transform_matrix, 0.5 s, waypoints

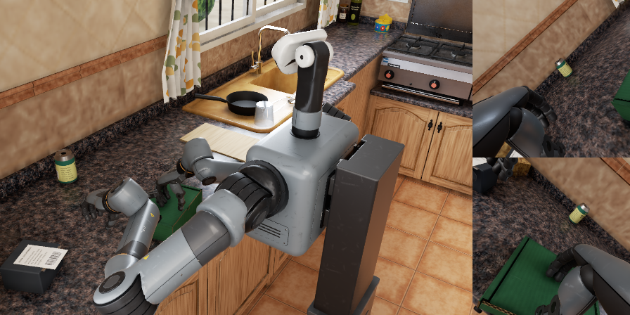R 471 -19 982, -7 -1 -100, 99 8 -7, 48, tips 17 13 123, 26 76 124, 6 79 124, -16 81 121. L 528 201 1032, 26 -1 -96, -95 19 -26, 35, tips 17 -21 124, 26 -73 125, 6 -72 125, -15 -72 121. Base. Camera -345 917 1866, 46 -73 -50, -84 -55 4
right matrix: -0.080 0.994 -0.075 0.471 0.997 0.080 -0.006 -0.019 0.000 -0.075 -0.997 0.982; gripper: 0.048; thumb: 0.017 0.013 0.123; index: 0.026 0.076 0.124; middle: 0.006 0.079 0.124; ring: -0.016 0.081 0.121
left matrix: -0.189 -0.946 0.265 0.528 -0.981 0.194 -0.008 0.201 -0.044 -0.261 -0.964 1.032; gripper: 0.035; thumb: 0.017 -0.021 0.124; index: 0.026 -0.073 0.125; middle: 0.006 -0.072 0.125; ring: -0.015 -0.072 0.121
base: 0.000 0.000 0.000

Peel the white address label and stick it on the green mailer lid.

right matrix: -0.183 0.980 -0.077 0.498 0.983 0.182 -0.019 -0.043 -0.005 -0.079 -0.997 1.013; gripper: 0.029; thumb: 0.017 0.025 0.123; index: 0.026 0.072 0.125; middle: 0.006 0.070 0.125; ring: -0.015 0.071 0.121
left matrix: 0.181 -0.923 0.340 0.525 -0.983 -0.162 0.084 0.274 -0.023 -0.349 -0.937 1.042; gripper: 0.031; thumb: 0.017 -0.022 0.124; index: 0.026 -0.071 0.125; middle: 0.006 -0.070 0.124; ring: -0.015 -0.070 0.121
